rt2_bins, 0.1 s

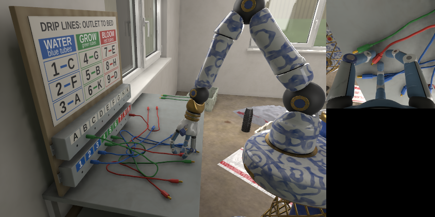R 410 -152 22, 28 11 -95, 44 -90 2, 28, tips 0 -22 146, 19 11 146, -19 11 147. Base. Camera 608 530 529, -16 -90 -40, -98 18 0

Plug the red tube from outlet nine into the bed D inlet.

0 128 128 128 128 128 128 215 128 132 128 125 126 128 132 126 128 128 128 128
